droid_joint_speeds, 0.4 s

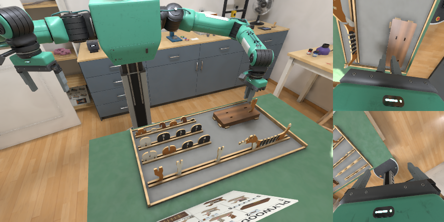R joints 99 74 -83 127 -78 102 -103, 427 -348 391, -1 0 -100, -39 -92 0, 110. L joints 45 74 -52 103 77 -87 -65, 515 494 189, 0 1 -100, -100 0 0, 16. Torso joints 760. Base. Camera 1040 -106 687, -74 23 -64, 32 95 -3

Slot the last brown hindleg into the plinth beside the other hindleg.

[0.00, 0.00, 0.00, 0.00, 0.00, 0.00, 0.00, 0.00, 0.26, -0.54, -0.14, 0.06, -0.20, -0.30, 0.49, 0.86, 0.000, 0.000, 0.000, 0.000]
